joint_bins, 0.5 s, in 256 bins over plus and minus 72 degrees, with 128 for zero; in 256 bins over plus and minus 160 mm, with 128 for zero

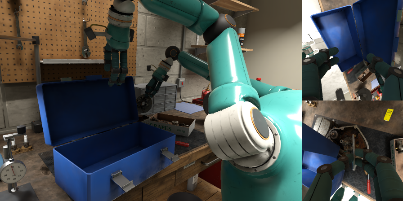R joints 106 42 -52 68 91 -85 119, 632 -32 230, 25 41 -88, 39 -87 -29, 0, tips 0 -5 144, 12 11 146, -12 9 146. L joints 162 -3 99 111 -114 -100 93, 395 318 375, 42 -10 -90, 88 -20 43, 60, tips 0 39 146, 12 -38 147, -12 -37 147. Torso joints 447. Camera -135 639 446, 72 -65 -23, -66 -75 5

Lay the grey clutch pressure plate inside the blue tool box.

110 146 141 173 148 138 169 0 128 128 128 128 128 128 128 128 128 128 128 128 128 128 128 128 122 128 128 128 128 128 128 128 128 128 128
